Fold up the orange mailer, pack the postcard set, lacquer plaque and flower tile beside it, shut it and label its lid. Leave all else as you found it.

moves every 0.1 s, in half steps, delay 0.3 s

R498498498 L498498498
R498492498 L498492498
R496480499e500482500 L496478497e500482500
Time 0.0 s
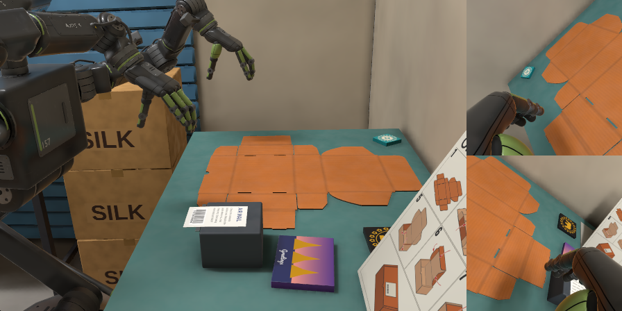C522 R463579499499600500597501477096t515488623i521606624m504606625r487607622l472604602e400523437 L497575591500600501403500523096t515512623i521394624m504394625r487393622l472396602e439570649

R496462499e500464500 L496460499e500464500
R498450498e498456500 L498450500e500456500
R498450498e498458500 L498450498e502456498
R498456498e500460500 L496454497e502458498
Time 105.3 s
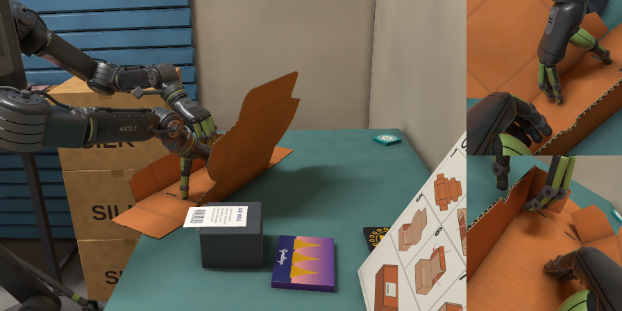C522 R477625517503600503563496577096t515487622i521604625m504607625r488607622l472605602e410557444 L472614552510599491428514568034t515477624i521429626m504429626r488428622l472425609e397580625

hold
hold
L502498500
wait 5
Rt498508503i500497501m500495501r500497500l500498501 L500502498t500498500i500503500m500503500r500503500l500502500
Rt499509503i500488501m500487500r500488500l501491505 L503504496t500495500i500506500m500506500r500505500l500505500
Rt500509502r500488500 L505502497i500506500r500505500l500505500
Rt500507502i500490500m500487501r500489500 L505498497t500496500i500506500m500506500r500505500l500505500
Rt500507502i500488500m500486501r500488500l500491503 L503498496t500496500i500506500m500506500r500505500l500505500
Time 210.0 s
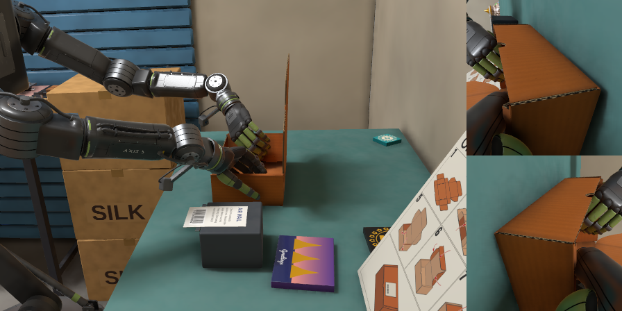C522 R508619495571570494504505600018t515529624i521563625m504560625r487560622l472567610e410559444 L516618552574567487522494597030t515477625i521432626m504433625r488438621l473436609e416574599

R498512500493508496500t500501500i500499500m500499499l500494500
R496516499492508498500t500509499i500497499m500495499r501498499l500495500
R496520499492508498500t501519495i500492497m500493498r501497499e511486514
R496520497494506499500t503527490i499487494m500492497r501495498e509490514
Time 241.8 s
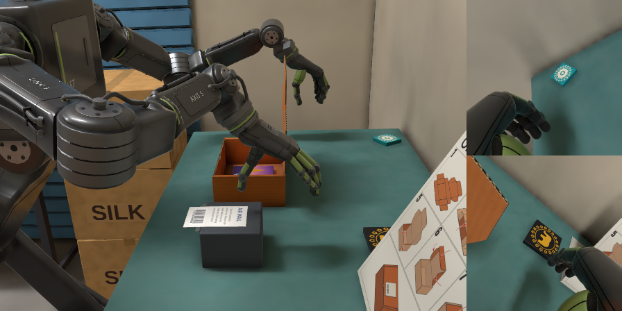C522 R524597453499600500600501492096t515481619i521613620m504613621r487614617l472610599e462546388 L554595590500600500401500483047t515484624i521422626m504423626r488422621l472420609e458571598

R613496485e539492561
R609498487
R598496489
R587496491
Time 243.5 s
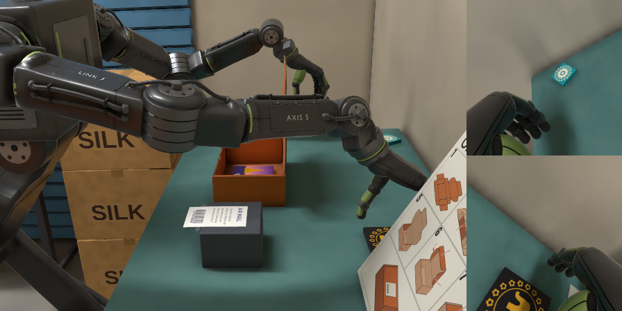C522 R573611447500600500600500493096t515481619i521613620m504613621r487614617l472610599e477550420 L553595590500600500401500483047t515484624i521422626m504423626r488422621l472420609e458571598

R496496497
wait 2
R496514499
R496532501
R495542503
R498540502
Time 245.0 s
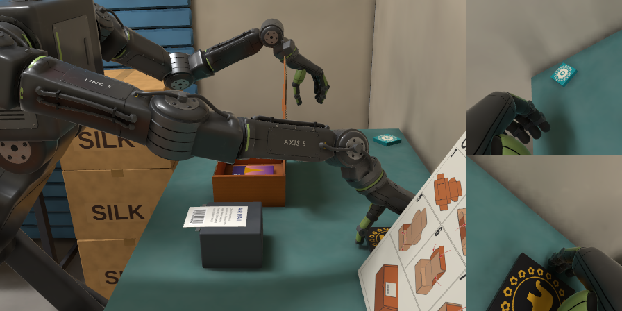C522 R573626448500600500600500493096t515481619i521613620m504613621r487614617l472610599e477557429 L553595590500600500401500483047t515484624i521422626m504423626r488422621l472420609e458571598

R496496499t500505503i500494503m500496503r500496503l500492505
hold
R496496499t500505503i500495503m500495503r500495503l500494504
Rt500504502i500496502m500493502r500494502l499495503
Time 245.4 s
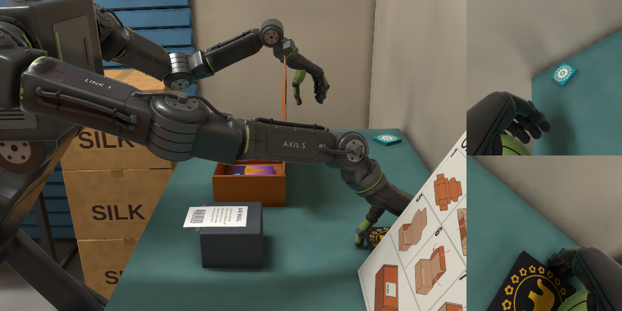C522 R573626447500600500600500493096t515482620i521612621m504612622r487613618l472607600e477557429 L553595590500600500401500483047t515484624i521422626m504423626r488422621l472420609e458571598

Rt500506502i500495502m500493502r500494501l499496502
Rt500506502i500495502m500493501r500495501
Rt500501500i500497501r500495500l500497501
Rt500499500i500502500r500495500
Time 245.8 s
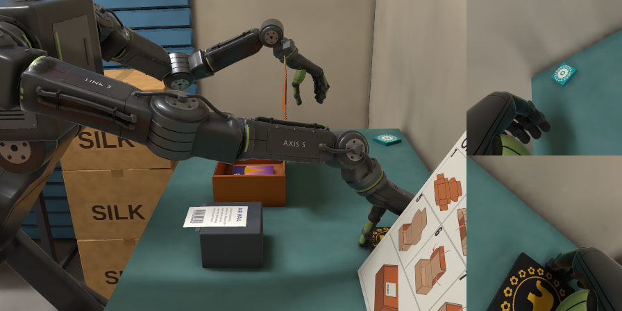C522 R573625448501600500600499493096t515488623i521605625m504608625r487605621l472597606e477557429 L553595590500600500401500483047t515484624i521422626m504423626r488422621l472420609e458571598

Rm500496501r500501500l500497501
Rm500493500r500501500l500489502
Ri500502499r500501500l501489502
Ri500502499m500493501l501492501
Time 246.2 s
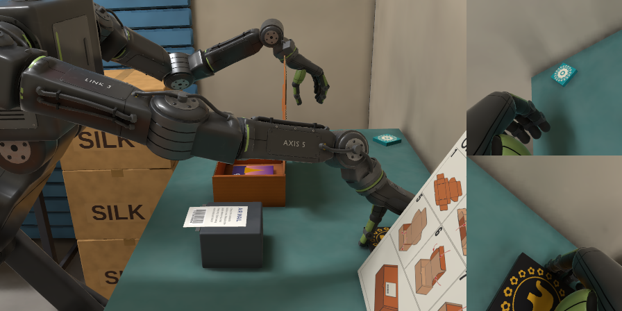C522 R573625448501600500600499493096t515487623i521605624m504606625r487602621l472594607e477557429 L553595590500600500401500483047t515484624i521422626m504423626r488422621l472420609e458571598

Rt500502500m500498501l500502500
Rt500512503i500495501m500495501r500498500l499516496
Rt500524504i499489503m500492501r500497501
Rt500530504i499486504m500488501r500495501l500509497
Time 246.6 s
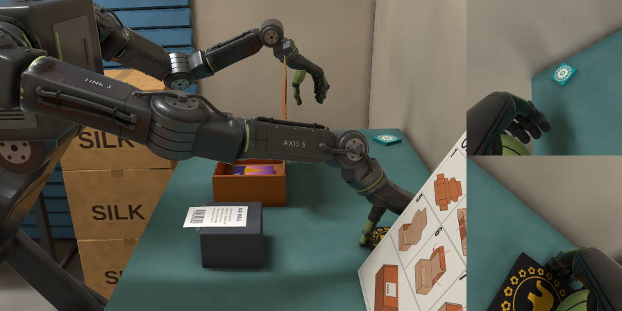C522 R573625448501600500600499493096t515487623i521607623m504602625r487603621l473584609e477557429 L553595590500600500401500483047t515484624i521422626m504423626r488422621l472420609e458571598

R494494497m500487501r501494501
R494480497t500532503i500483504m500482500l501496502
R496454497
R496424499m501483500e505462462
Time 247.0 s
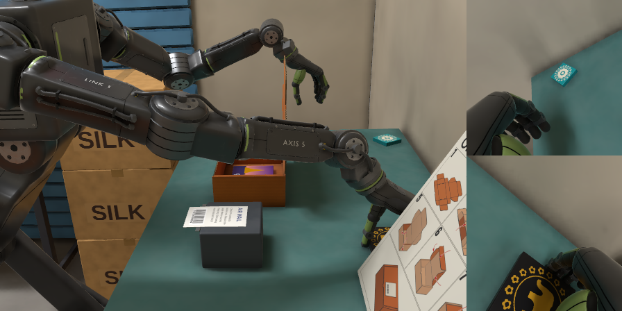C522 R573625448500600500600500493096t516492624i521603625m504602625r487603622l472599605e477557429 L553595590500600500401500483047t515484624i521422626m504423626r488422621l472420609e458571598

R494400499i500485503r500495501
R494388499
R477408502
R446454506
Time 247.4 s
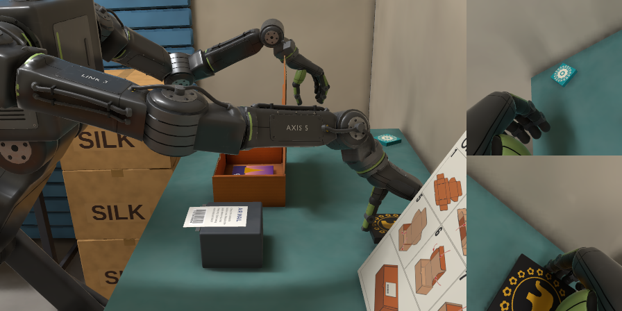C522 R573611447500600500600500493096t516491624i521602625m504601625r487601622l473595607e477550420 L554595590500600500401500483047t515484624i521422626m504423626r488422621l472420609e458571598

R421488507e472496425
R403496507
R388496511
R377498515t498534503
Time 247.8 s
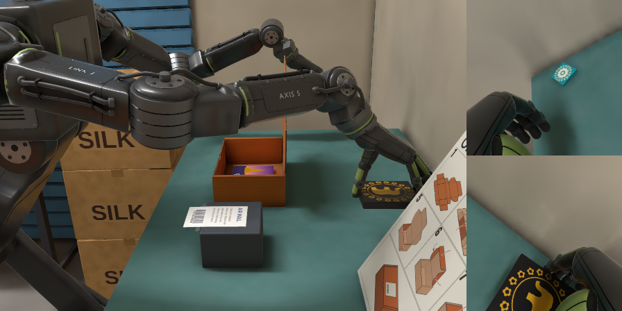C522 R563599449501600499600499493096t516491624i521602625m504601625r487601622l473595607e474545406 L553595590500600500401500483047t515484624i521422626m504423626r488422621l472420609e458571598

R375498516
R377496515e465502452
R379496513e467500459
R377498513e470506468
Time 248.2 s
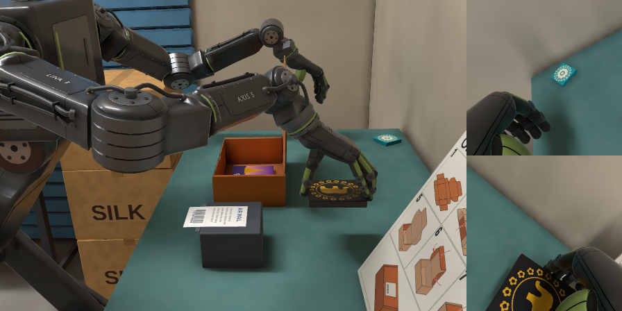C522 R538598451501600500600499493096t515491624i521602625m504601625r487601622l473595607e465547391 L553595590500600500401500483047t515484624i521422626m504423626r488422621l472420609e458571598

R377498515502502502500e474508475
R386496520e486506487
R398498531
R430500556
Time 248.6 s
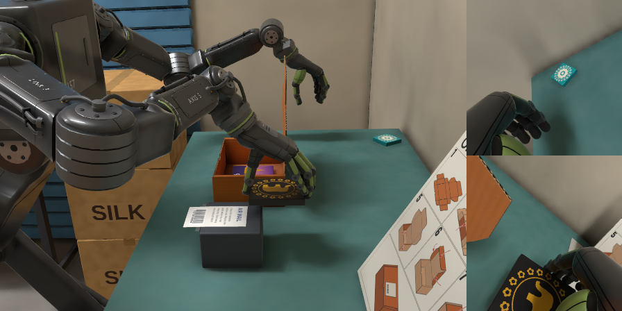C522 R508597455501600500600499492096t515491624i521602625m504601625r487601622l473595607e458547383 L553595590500600500401500483047t515484624i521422626m504423626r488422621l472420609e458571598

R469500584
R498502606e568518601
R514502617e566512619
R517500620i499487503e555510623
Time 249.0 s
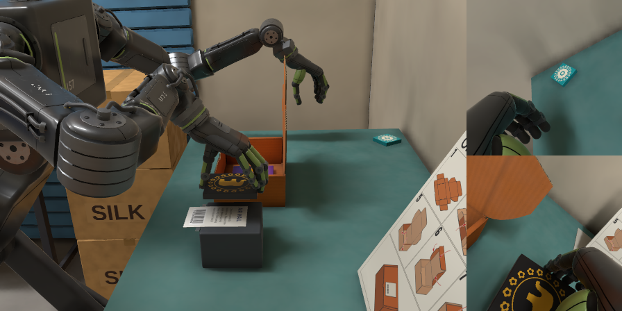C522 R496597466501600500600499492096t515491624i521602625m504601625r487601622l473595607e463551391 L553595590500600500401500483047t515484624i521422626m504423626r488422621l472420609e458571598

R517500620500500500500e543510623
R518500618e531506622
R518498618e521502620
R520498618e511498620
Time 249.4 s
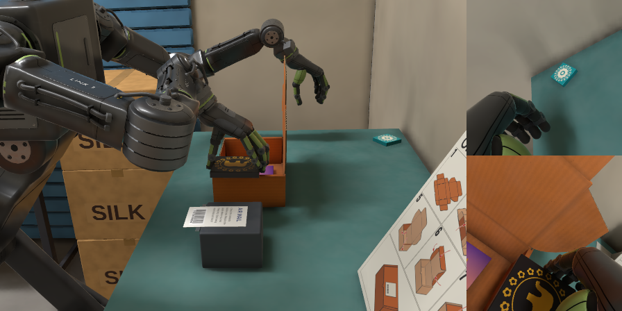C522 R500598492499600499600501492096t515491624i521602625m504601625r487601622l473595607e475554417 L554595590500600500401500483047t515484624i521422626m504423626r488422621l472420609e458571598

R520500618e501496618
R514498586502502498500e497492587
R505498536e497498538
hold
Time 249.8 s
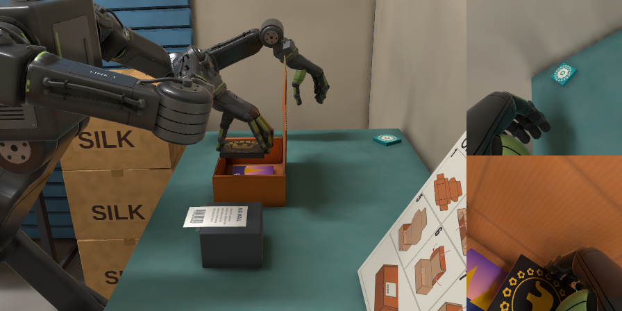C522 R504599519499600499600501492096t515491624i521602625m504601625r487601622l473595607e478553443 L553595590500600500401500483047t515484624i521422626m504423626r488422621l472420609e458571598

hold
hold
hold
R498498502
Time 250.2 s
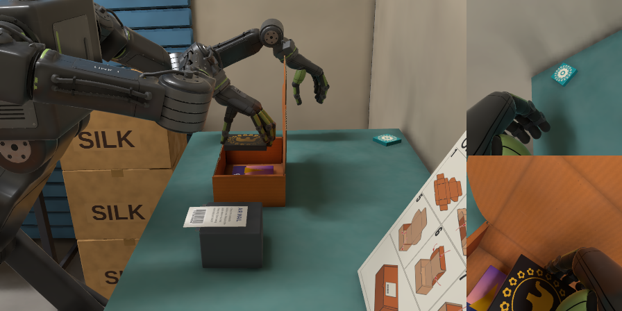C522 R505599523500600500600500491096t515491624i521602625m504601625r487601622l473595607e478553447 L553595590500600500401500483047t515484624i521422626m504423626r488422621l472420609e458571598

hold
R498498500
hold
R498498498
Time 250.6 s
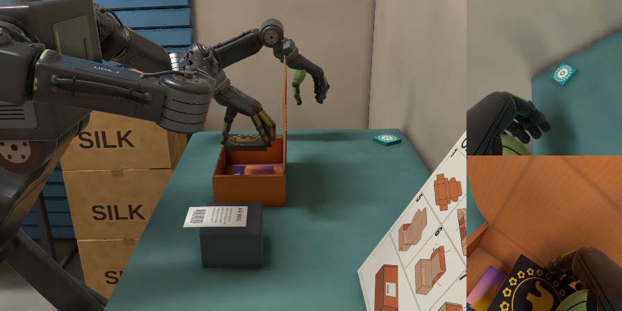C522 R505599524500600500600500491096t515491624i521602625m504601625r487601622l473595607e478553448 L553595590500600500401500483047t515484624i521422626m504423626r488422621l472420609e458571598

hold
R500504498
R503528496
R505552497t499533503i500487503r500494501
R505558497
R500552498500498498500
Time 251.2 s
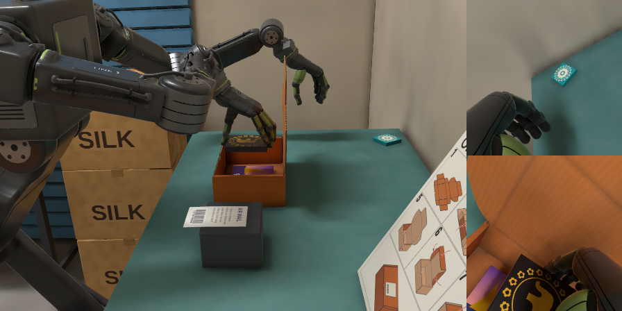C522 R506602524500600500600500491096t515491624i521602625m504601625r487601622l473595607e477555448 L553595590500600500401500483047t515484624i521422626m504423626r488422621l472420609e458571598

R498546498
R498544498e483538505
R498534498e485534505
R496524497500500500500
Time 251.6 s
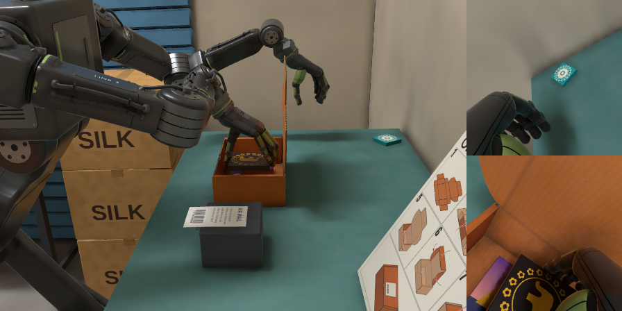C522 R507614523500600500600500492096t515491624i521602625m504601625r487601622l473595607e475561448 L553595590500600500401500483047t515484624i521422626m504423626r488422621l472420609e458571598

R498514498
R498510500
hold
hold
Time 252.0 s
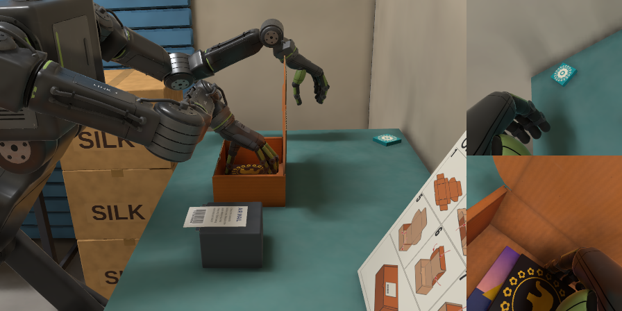C522 R507620523500600500600500492096t515491624i521602625m504601625r487601622l473595607e473566448 L553595590500600500401500483047t515484624i521422626m504423626r488422621l472420609e458571598

Rt499532503i500488503m501486500
Rt499515503i500494502m501493501r500497501
R496504497t500499500i500501500m500501500r500501500
Rt500498499i500502499m500502500r500502500l500502499
Rt500497499i500504498m500504500r500505500l500504498
Rt500493497i500504498m500510498r500509497l499512493
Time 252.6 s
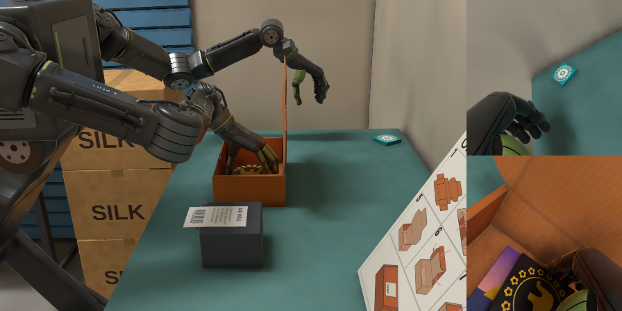C522 R507621523501600500600499491096t515489623i521603625m504601625r487601622l473595607e472566448 L553595590500600500401500483047t515484624i521422626m504423626r488422621l472420609e458571598

Rt500493497i500510494m500509497l500512494
Rt500497498i500507495m500505498r501504498
Rt500501500i501507496l500503498
Ri501500500l499503498
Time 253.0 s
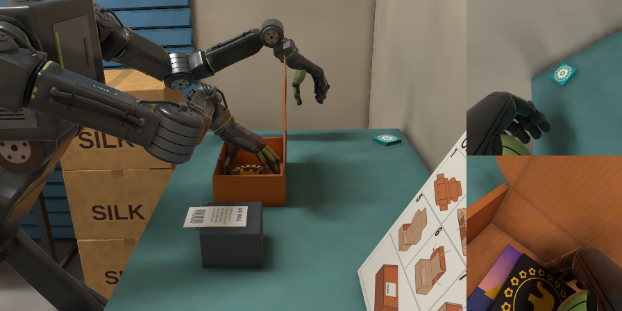C522 R507621523500600500600500492096t515481620i521609622m504611623r487610619l473605602e472566448 L553595590500600500401500483047t515484624i521422626m504423626r488422621l472420609e458571598

Rt502501500
R500488498t501500500i500497502
R500474498
R498452500t499500500
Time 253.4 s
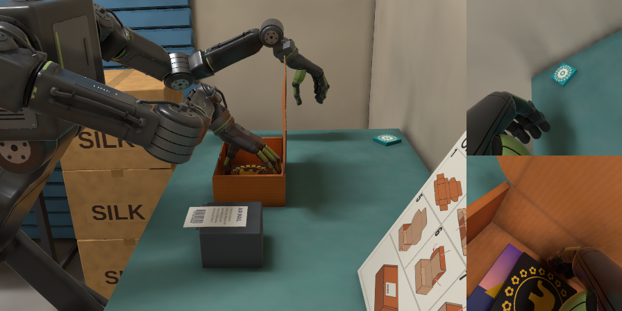C522 R507621523500600500600500492096t515483621i521611621m504612623r488611619l472608600e472566448 L553595590500600500401500483047t515484624i521422626m504423626r488422621l472420609e458571598

R496428499
R492414498e516462501
R486412499e518454503
R483434472e521450478
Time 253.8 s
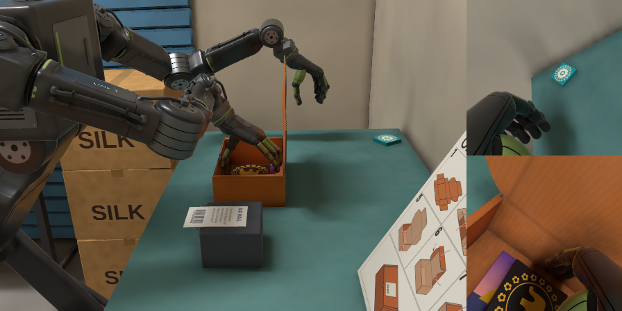C522 R507609523500600500600500492096t515483621i521610622m504611623r488611619l472609599e474563447 L553595590500600500401500483047t515484624i521422626m504423626r488422621l472420609e458571598

R486466428e517466432
R490486394e507486403
R490492386e494500393
R489492388500502502500e486500393
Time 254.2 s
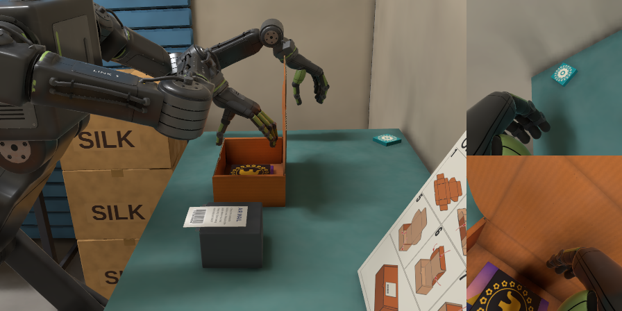C522 R504598517501600500600499492096t515483620i521610622m504611623r488611619l472609599e478554440 L553595590500600500401500483047t515484624i521422626m504423626r488422621l472420609e458571598

R487494389e480496396
R489492392e473490397
R489490392e463488395
R489490392e455486397
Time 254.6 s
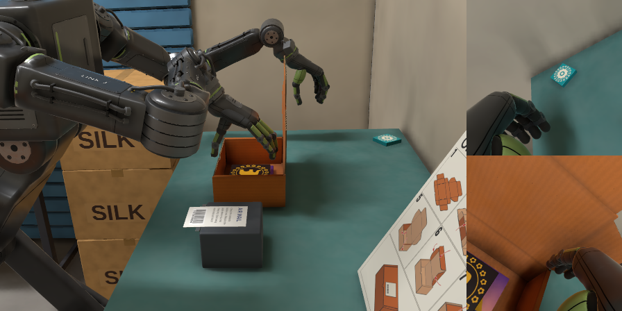C522 R502597492500600500600500491096t515483620i521610622m504611623r488611619l472609599e475553417 L554595590500600500401500483047t515484624i521422626m504423626r488422621l472420609e458571598

R489492390500502500500e445484397
R489492390e436482402
R489492392e423492405
R489492392e413490412
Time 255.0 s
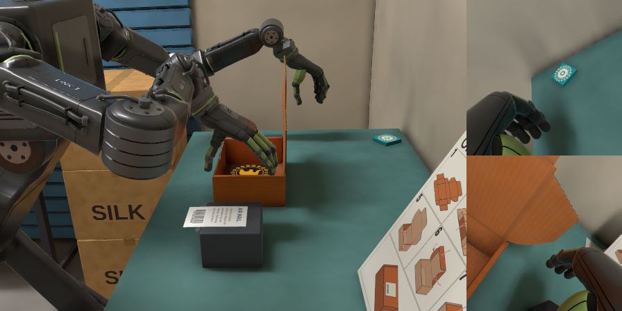C522 R500595469500600500600500490096t515483620i521610622m504611623r488611619l472609599e465550394 L553595590500600500401500483047t515484624i521422626m504423626r488422621l472420609e458571598

R489492390e408478419
R489492390e402470426
R489490392e400468438
R491492421500502500500
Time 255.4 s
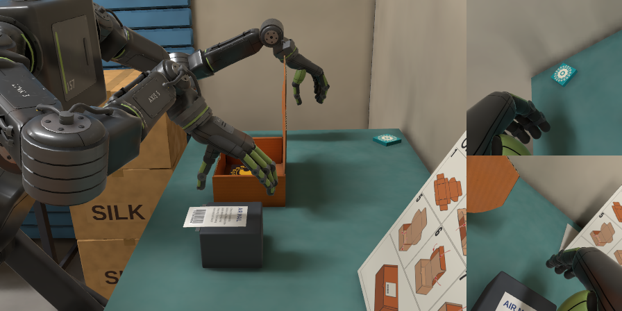C522 R498594445500600500600500490096t515483620i521610622m504611623r488611619l472609599e447547374 L553595590500600500401500483047t515484624i521422626m504423626r488422621l472420609e458571598

R495496464
hold
hold
hold
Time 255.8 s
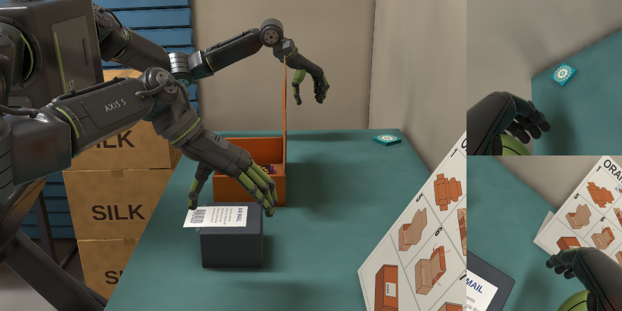C522 R497593428500600500599500490096t515483620i521610622m504611623r488611619l472609599e431542364 L553595590500600500401500483047t515484624i521422626m504423626r488422621l472420609e458571598

B502504497
B508514489
B515527478
B521539468
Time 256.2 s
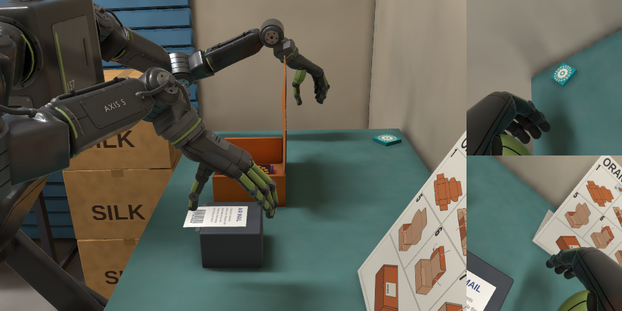C522 R497593428500600500599500489096t515483620i521610622m504611623r488611619l472609599e431542365 L554595589500600500401500484047t515484624i521422626m504423626r488422621l472420609e459571598

B526546462
B528549460
B527547462
B523541467
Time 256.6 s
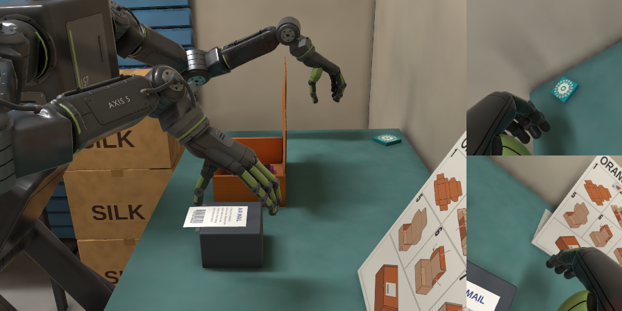C522 R502592436500600500598500479096t515483620i521610622m504611623r488611619l472609599e431542377 L575595590500600500400500494047t515484624i521422626m504423626r488422621l472420609e478571606

B517531474
B510518484
hold
hold
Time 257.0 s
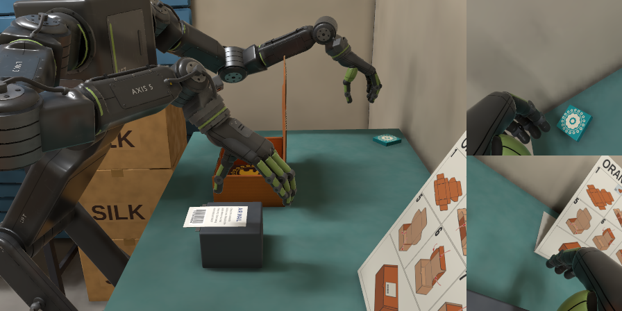C522 R508593441500600500596500471096t515483620i521610622m504611623r488611619l472609599e430542391 L594596589499600500400499503047t515484624i521422626m504423626r488422621l472420609e502571614

hold
hold
hold
hold
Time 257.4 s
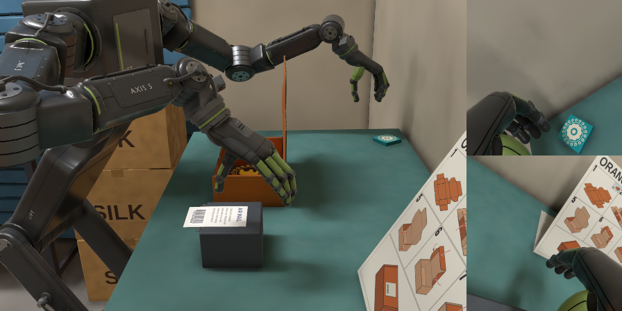C522 R506593440500600500595500470096t515483620i521610622m504611623r488611619l472609599e429542392 L594594587500600500400500504047t515484624i521422626m504423626r488422621l472420609e503571615

hold
hold
hold
hold
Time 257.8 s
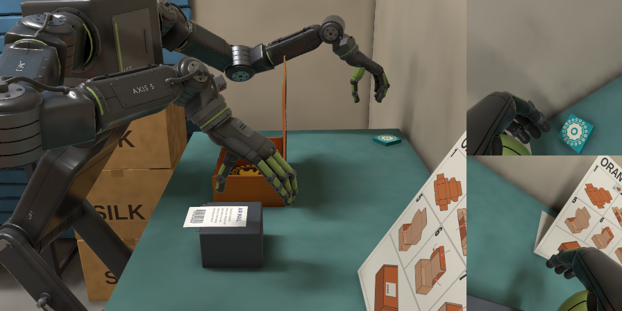C522 R508593441500600500595500470096t515483620i521610622m504611623r488611619l472609599e430542392 L595595588500600500400500503047t515484624i521422626m504423626r488422621l472420609e504571615

L517510495500482500500t500509500i500492499m500491499r500491500l500492500
L536522491500464500500t500517500i500483499m500483499r500484500l500487498
L545526486500456500500i500485500m500485500r500486500
L545524486500456500500i500492500r500492500
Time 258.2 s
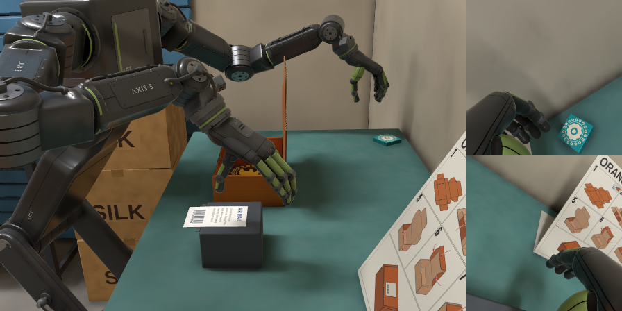C522 R507592441500600500595500470096t515483620i521610622m504611623r488611619l472609599e430542392 L596596588500600500400500498051t515486624i521420626m504420625r488420621l472417609e505571613

L543524488500456500500m500498500l500498500
L539528489500458498500
L524538492502474498500
L507544497l500499499
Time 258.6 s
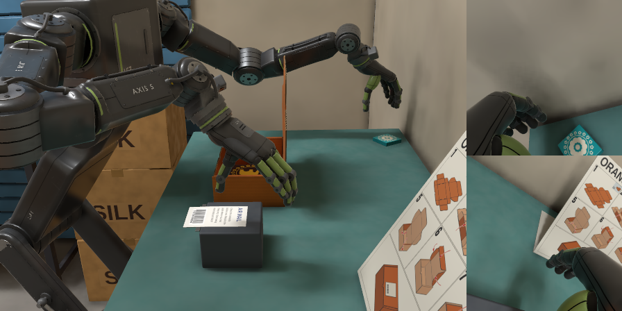C522 R507593441500600500595500470096t515483620i521610622m504611623r488611619l472609599e430542392 L607602585499600499406499466080t515501624i521406625m504406625r488405622l472406607e512571600

L500530502
hold
hold
hold
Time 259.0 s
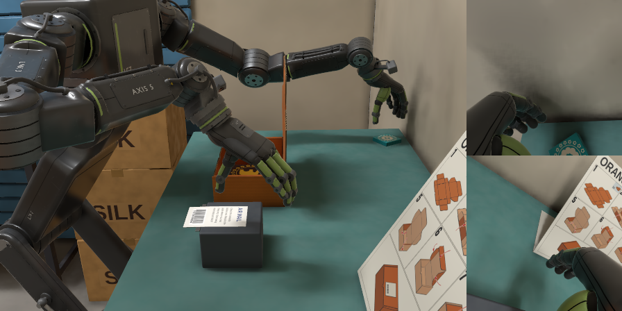C522 R507593441500600500595500470096t515483620i521610622m504611623r488611619l472609599e430542392 L610610584500600500410500456080t515501624i521406625m504406625r488405622l473407608e514571594

hold
hold
L498496502
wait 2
L498498502
hold
L498500502
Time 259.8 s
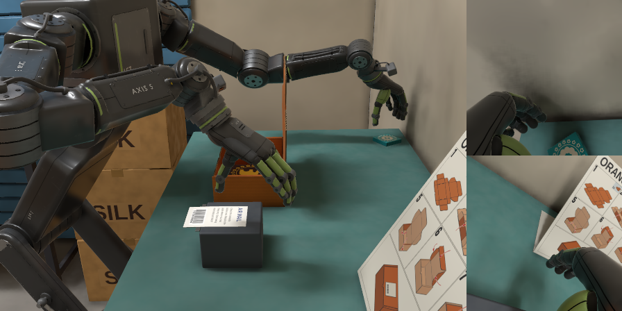C522 R507593441500600500595500470096t515483620i521610622m504611623r488611619l472609599e430542392 L610610584500600500410500456080t515501624i521406625m504406625r488405622l473408608e514571594

L498514500
L496530497
L495538495500502500500
L497538495
L496536497500502500500
L498534500
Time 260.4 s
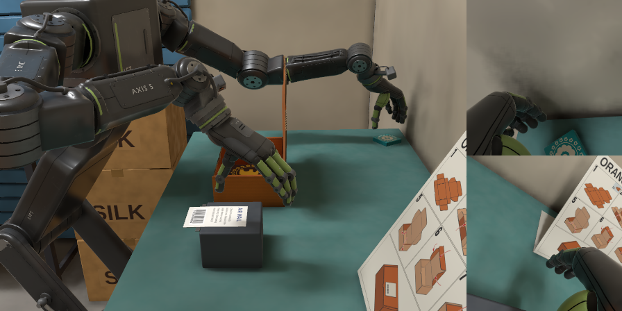C522 R507593441500600500595500470096t515483620i521610622m504611623r488611619l472609599e430542392 L610615584500600500410500456080t515501624i521406625m504406625r488405622l473408608e513573593

L498526500
L498516500
L498506502
hold
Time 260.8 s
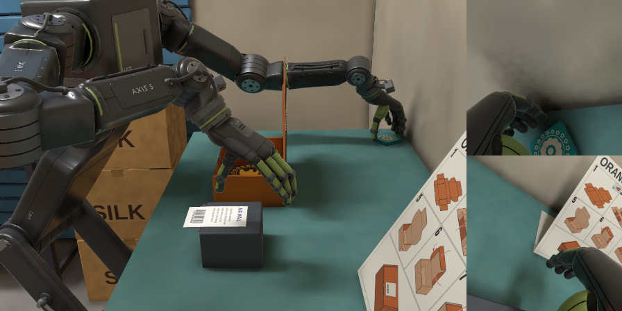C522 R507593441500600500595500470096t515483620i521610622m504611623r488611619l472609599e430542392 L610623583499600500410500457080t515501624i521406625m504406625r488405622l473408608e513575591

L498500502
hold
Lt500494500i500505500m500505500r500505500l499506501
Ll499506501
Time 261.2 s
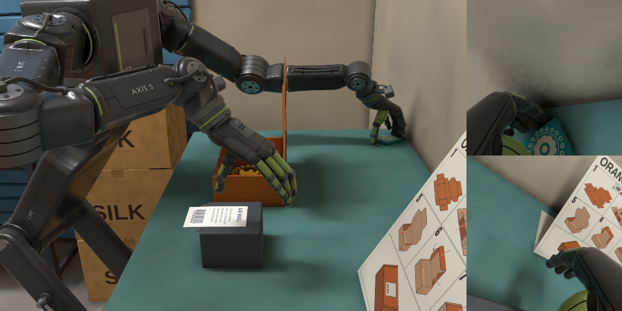C522 R507593441500600500595500470096t515483620i521610622m504611623r488611619l472609599e430542392 L610625583500600501410500457080t515501624i521406625m504406625r488405622l473408608e512575591

L498500502498500500500t500494500i500505500m500505500r500505500l499504500
Lt500495500i500505500m500505500r500505500l499499499
Lt500495500i500505500m500505500r500505500l499497498
Lt500495500i500505500m500505500r500505500l499496498
Lt500495500i500505500m500505501r500505500l499492498
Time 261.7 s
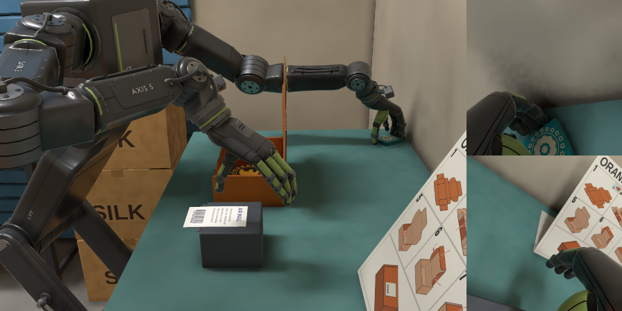C522 R507593441500600500595500470096t515483620i521610622m504611623r488611619l472609599e430542392 L610625584500600500410500457070t515495624i521411625m504409625r488411622l473417611e512575592

Lt500495500i500505500m500505501r500505500
Lt500495500i500505500r500505500
L496500499t500501500i501500500m500505500r500505500
Li500499500m500505500r500499500
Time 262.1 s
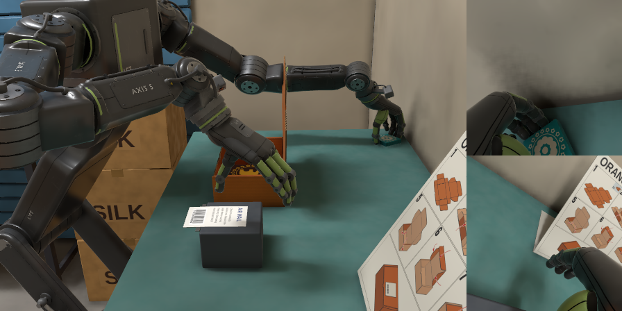C522 R507593441500600500595500470096t515483620i521610622m504611623r488611619l472609599e430542392 L610625584500600500410500457059t515489624i521417625m504413625r488417622l473414610e512575592

Lm500505500r500499500
Lm500505500
Lm500505500
Lm500501500
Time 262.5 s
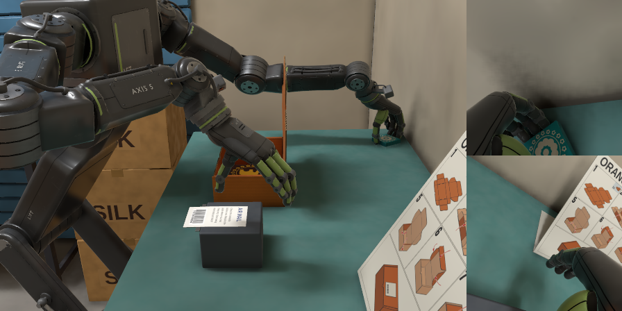C522 R507593441500600500595500470096t515483620i521610622m504611623r488611619l472609599e430542392 L609625583500600500410500457058t515490624i521418625m504418625r488419622l472410609e512575592

Lt501489500i500505500m500502500r500501500
Lt501478497i500511499m500505499r500503500
Lt502470494i500515498m500508498r500504499l500501500
L498498500i500515498m500509498
L498484500t501472494i500517497m500511498r500504499l500501500
L498466500l500502501
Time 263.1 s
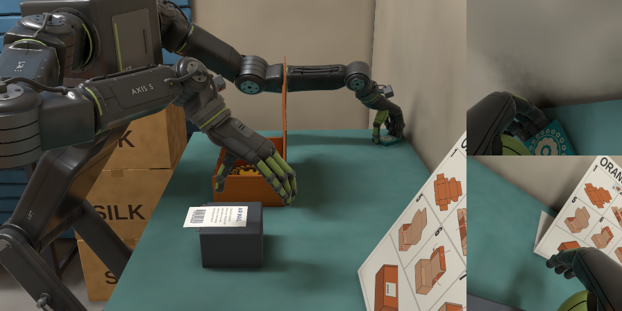C522 R507593441500600500595500470096t515483620i521610622m504611623r488611619l472609599e430542392 L609625583500600500410500457053t516486624i521419625m504419625r487419622l472410609e512575592

L500436502
L496416501500502500500
L474412495500516500500t500471494i499516498l500499500
L451422490500530500500e479500557
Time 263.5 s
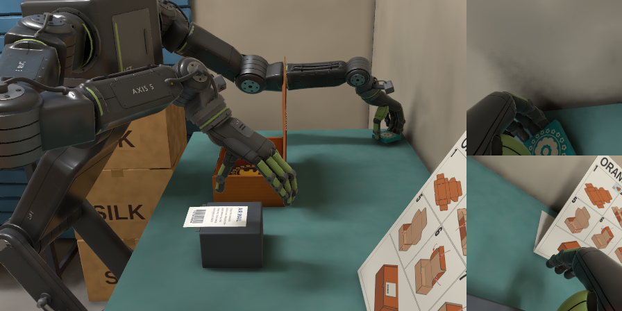C522 R507593441500600500595500470096t515483620i521610622m504611623r488611619l472609599e430542392 L609618583500600500410500457052t516487624i521420625m504420625r487420621l472412610e513574593

L441428488500536500500
L443434489500536500500
L465458491500522502500
L487486495500508502500
